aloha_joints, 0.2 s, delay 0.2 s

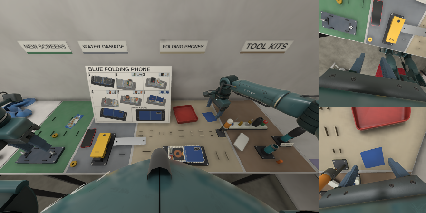R joints 74 45 -88 68 -97 77 -78, 550 -330 861, 0 1 -100, 98 22 0, 87. L joints 113 105 -101 138 95 -102 35, 250 383 1030, 0 0 -100, 1 -100 0, 46. Torso joints 428. Base. Head 0 46. Camera 110 0 1357, 69 0 -72, 0 -100 0
[1.967, 1.826, -1.761, 2.411, 1.653, -1.772, 0.612, 0.42, 1.293, 0.782, -1.542, 1.191, -1.684, 1.339, -1.369, 0.79, 0.428, 0.000, 0.000, 0.000, -0.001, 0.803]

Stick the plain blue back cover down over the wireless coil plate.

[1.967, 1.827, -1.760, 2.412, 1.653, -1.772, 0.612, 0.42, 1.237, 0.745, -1.556, 1.127, -1.706, 1.276, -1.399, 0.79, 0.428, 0.000, 0.000, 0.000, 0.001, 0.801]
